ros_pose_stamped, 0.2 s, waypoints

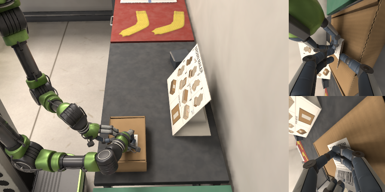R 595 -135 92, 30 59 -75, -32 -67 -67, 0, tips 0 -10 144, 12 -3 143, -12 -3 142. L 524 -128 110, 89 0 -45, -45 0 -89, 13, tips 0 16 145, 12 -14 147, -12 -14 146. Base. Camera 634 -901 1151, 2 70 -71, 100 -4 -1
right_pose: {position: {x: 0.5953, y: -0.1348, z: 0.0917}, orientation: {x: -0.911, y: 0.208, z: -0.087, w: 0.346}}
right_gripper: {position: 0.0000}
right_thumb: {thumb_x: 0.0000, thumb_y: -0.0097, thumb_z: 0.1441}
right_index: {index_x: 0.0115, index_y: -0.0028, index_z: 0.1428}
right_middle: {middle_x: -0.0115, middle_y: -0.0032, middle_z: 0.1423}
left_pose: {position: {x: 0.5244, y: -0.1284, z: 0.1105}, orientation: {x: -0.603, y: 0.603, z: -0.370, w: 0.368}}
left_gripper: {position: 0.0127}
left_thumb: {thumb_x: 0.0000, thumb_y: 0.0158, thumb_z: 0.1448}
left_index: {index_x: 0.0115, index_y: -0.0140, index_z: 0.1468}
left_middle: {middle_x: -0.0115, middle_y: -0.0140, middle_z: 0.1463}
base: {forward: 0.0000, left: 0.0000, turn_left: 0.000}

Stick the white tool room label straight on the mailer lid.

right_pose: {position: {x: 0.5929, y: -0.1328, z: 0.0800}, orientation: {x: -0.910, y: 0.210, z: -0.082, w: 0.350}}
right_gripper: {position: 0.0003}
right_thumb: {thumb_x: 0.0000, thumb_y: -0.0085, thumb_z: 0.1440}
right_index: {index_x: 0.0115, index_y: 0.0053, index_z: 0.1461}
right_middle: {middle_x: -0.0115, middle_y: 0.0077, middle_z: 0.1463}
left_pose: {position: {x: 0.5217, y: -0.1287, z: 0.1098}, orientation: {x: -0.603, y: 0.603, z: -0.370, w: 0.369}}
left_gripper: {position: 0.0175}
left_thumb: {thumb_x: 0.0000, thumb_y: 0.0204, thumb_z: 0.1463}
left_index: {index_x: 0.0115, index_y: -0.0143, index_z: 0.1470}
left_middle: {middle_x: -0.0115, middle_y: -0.0139, middle_z: 0.1461}
base: {forward: 0.0000, left: 0.0001, turn_left: 0.000}
